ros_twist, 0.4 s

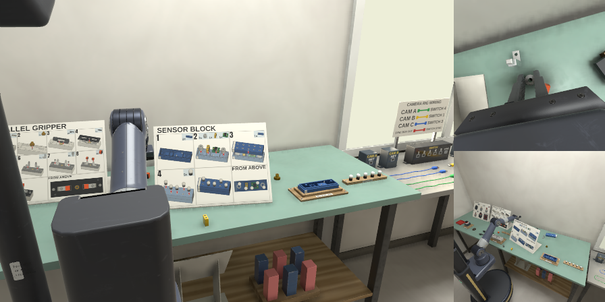R 780 -59 33, 43 2 -90, 5 -100 0, 20. Base. Camera -549 -29 586, 89 -28 -35, -31 -95 -1

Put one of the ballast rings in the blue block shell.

twist: {linear: {x: -0.002, y: 0.002, z: 0.057}, angular: {x: 0.00, y: 0.00, z: 0.00}}
gripper: {position: 0.000}
cmd_vel: {linear: {x: 0.000, y: 0.000}, angular: {z: 0.000}}
